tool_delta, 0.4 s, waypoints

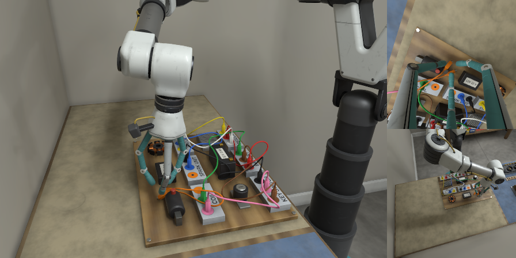R -78 425 566, -14 99 5, -21 -8 97, 30, tips 0 -22 199, 17 10 200, -20 11 199. Base. Camera 474, 0 44 90, 100 0 0

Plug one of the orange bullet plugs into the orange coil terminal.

R496498524500500500499t500500500i500500500m500500500 B500500500
